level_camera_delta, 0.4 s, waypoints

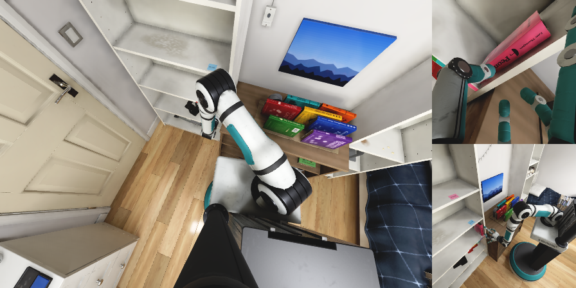R 39 814 586, 32 28 91, 92 13 -36, 51, tips 0 -33 147, 111 -36 131, 20 27 147, -19 27 147, -113 -37 129. Base. Camera 904, 0 93 36, 100 0 0

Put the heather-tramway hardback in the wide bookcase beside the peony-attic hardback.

R611446438478526538499t500499500i503499497m500500500r500500500l500500500 B500500500
